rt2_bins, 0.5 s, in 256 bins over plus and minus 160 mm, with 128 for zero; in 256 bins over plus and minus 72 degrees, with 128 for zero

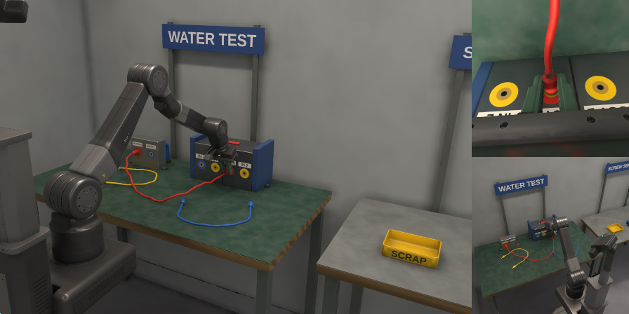R 759 -158 81, 42 -4 -91, 8 100 -1, 17. Base. Camera -797 -866 712, 87 37 -32, 40 -92 2

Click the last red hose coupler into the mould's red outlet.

0 128 128 128 128 128 128 166 127 128 128
